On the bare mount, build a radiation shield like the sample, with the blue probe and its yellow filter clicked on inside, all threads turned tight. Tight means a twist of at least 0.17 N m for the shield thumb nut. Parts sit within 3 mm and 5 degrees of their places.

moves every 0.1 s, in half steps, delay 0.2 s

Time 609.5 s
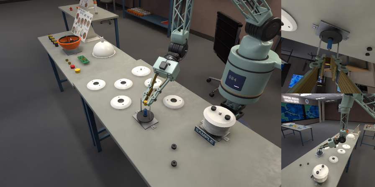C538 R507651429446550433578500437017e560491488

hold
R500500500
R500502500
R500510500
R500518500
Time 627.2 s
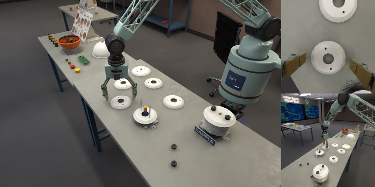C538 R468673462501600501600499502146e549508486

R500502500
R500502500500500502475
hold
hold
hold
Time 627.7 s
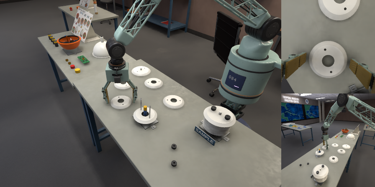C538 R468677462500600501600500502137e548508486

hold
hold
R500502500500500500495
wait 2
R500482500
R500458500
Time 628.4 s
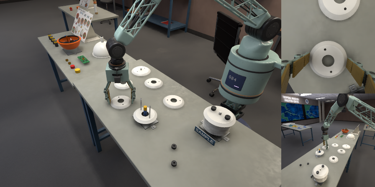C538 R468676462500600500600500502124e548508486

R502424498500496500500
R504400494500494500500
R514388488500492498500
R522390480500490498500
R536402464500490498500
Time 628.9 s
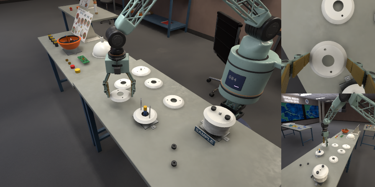C538 R470654460499600500600501507124e556496488

R552416450502490498500
R566442436502492498500
R576468424502492496500
R580488418500492496500
R582498418500492496500
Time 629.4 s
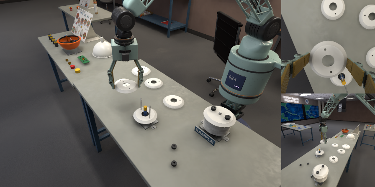C538 R484638447498600500599502514124e571481482

R580506422498492498500
R576510426498492498500
R558516444498494496500
R536520464498496496500
R516516484
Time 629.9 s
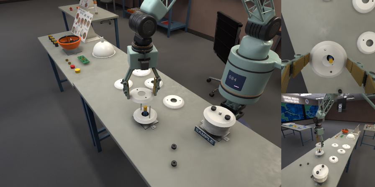C538 R504640426499600501598501522124e581477470

hold
hold
hold
R498512500
R500522500
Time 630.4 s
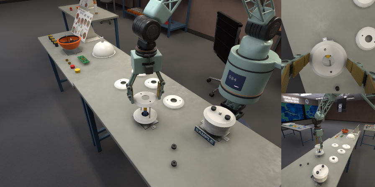C538 R505641425500600500598500522124e581477469

R500526500
R500524500
R500540500
R500562500
R500578500
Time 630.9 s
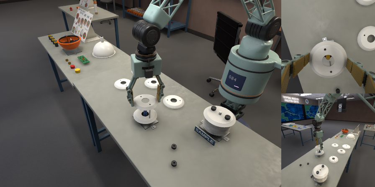C538 R505648425500600500598500522124e578481467

R500578500
R500562500
R500538500
R500514500
R500504500
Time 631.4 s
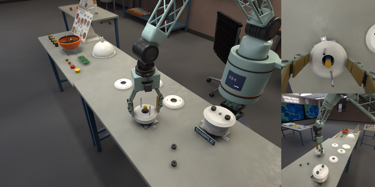C538 R505665425500600500598500522125e571491463

hold
hold
R500500500500498500514
hold
R500500500500500500500
hold
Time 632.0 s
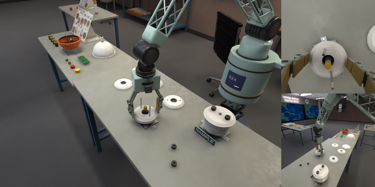C538 R505666425500600500597500523135e571491463

R500490500
R500474500
R492464520500500500507
R476466556
R462478588
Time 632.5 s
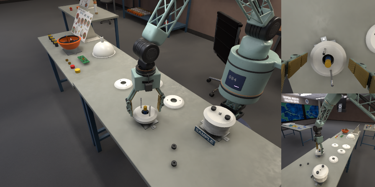C538 R504660428500600500597500522140e572488465

R456490600
R456496602
R454500604
R454500604
R454502604
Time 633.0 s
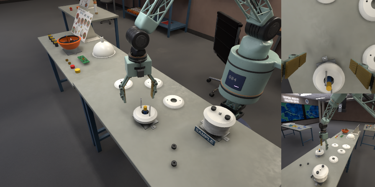C538 R492658454500600499597500522146e567486481

R456500602
R456498604
R456500602
R456502602
R456502604
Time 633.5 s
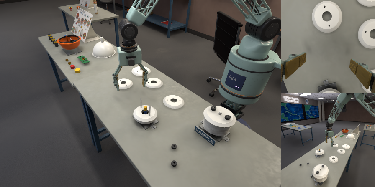C538 R481658481501600499597500523146e560487498

R456504604
R458514600
R460526590
R468534570
R482538542
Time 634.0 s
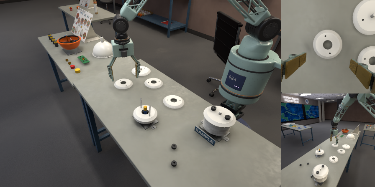C538 R471661505501600499597499523146e553492514

R492532516
R498516502
hold
R502500498
hold
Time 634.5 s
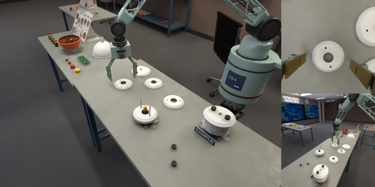C538 R469667510500600500597500522146e550497517

hold
R500516500
R500532500
R500546500
R500544500
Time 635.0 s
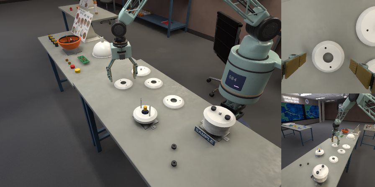C538 R469670510500600500597500522146e549499517

R500532500
R500518500
R500502500
hold
hold
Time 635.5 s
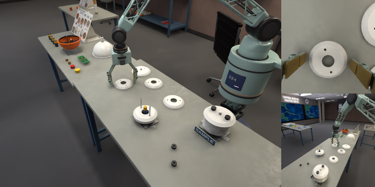C538 R469677510500600500597500522146e546503517

R500500500500500500475
R500500500
hold
hold
hold
hold
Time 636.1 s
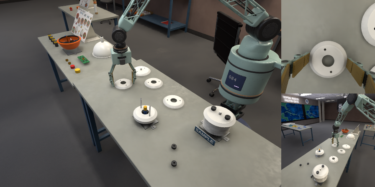C538 R469676510500600500597500522125e546503517

R500502500500500500495
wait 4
R500486500
R500464500
R502430498
R502406494
R504394488
R508394478
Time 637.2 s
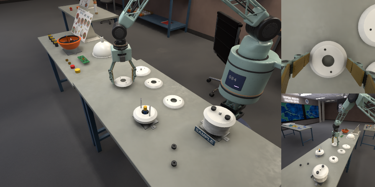C538 R469667510499600500597501522124e552494517

R516402462
R524412446
R532434426
R538458412
R542480402
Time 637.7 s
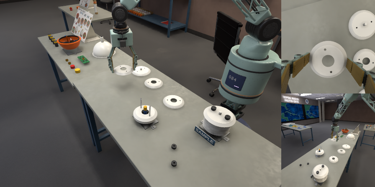C538 R474640498499600500597501522124e564479511

R542494400
R542500398
R544502400
R544500400
R544498398
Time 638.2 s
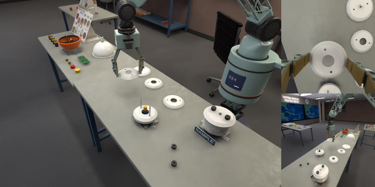C538 R485638472499600501597500522124e571476496

R544500398
R544500400
R544500400
R544502400
R542506402
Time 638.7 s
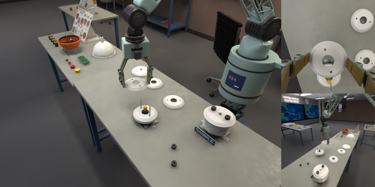C538 R495638449499600501597500522124e577475481

R538510410
R528516432
R518520458
R508514482
hold
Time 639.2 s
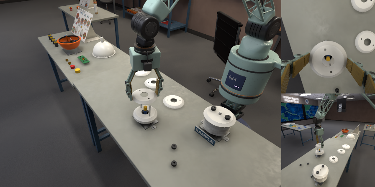C538 R504641426500600501597500522124e581477469

hold
hold
R500510500
R500520500
R500524500
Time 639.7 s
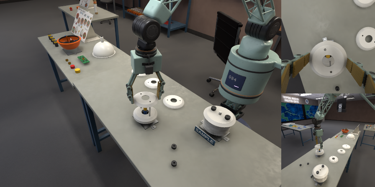C538 R505641425500600500597500522124e580478469

R500522500
R500532500
R500548500
R500564500
R500568500
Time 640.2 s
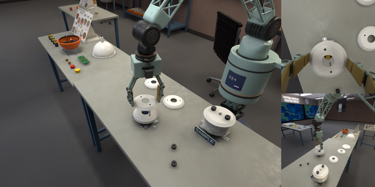C538 R505650425500600500597500522124e577482467

R500556502
R500534502
R502512500
hold
hold
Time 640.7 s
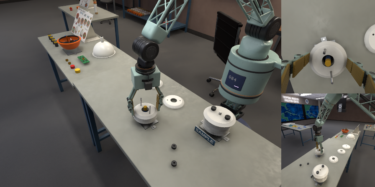C538 R505662425500600500597500522124e572489464

hold
R500500500500500500514
hold
hold
hold
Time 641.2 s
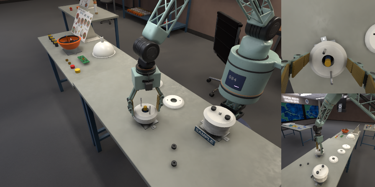C538 R505662425500600500597500522139e572489464

R500498500
R500482500
R500460502500500500507
R508428508500498500500
R520408518
R544414536500498500500
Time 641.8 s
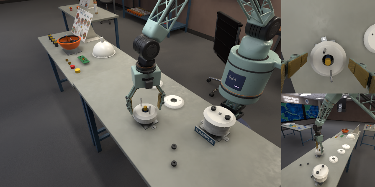C538 R505654426500600500597500523141e576484466

R566436554
R580466568502496498500
R588482576
R590498576502498496500
R590504576502498496500
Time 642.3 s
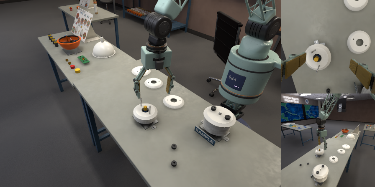C538 R520640438498600499597502525146e591465477

R588518574
R582536570502498496500
R566558556504498496500
R550572544504496496500
R534586526
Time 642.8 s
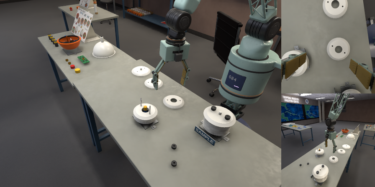C538 R543646457498600499596502527146e597459484

R522588518502498496500
R510574508
R504552504
R500526500
R500510500
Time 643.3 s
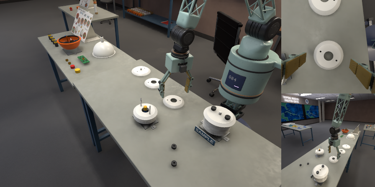C538 R549665462500600500596500529146e584470479

hold
hold
R500514500
R500530500
R500546500500498500500
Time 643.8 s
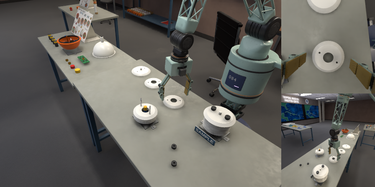C538 R549668462500600500596500529146e583471478

R502544500
R500530500
R500514500
R500504500
hold
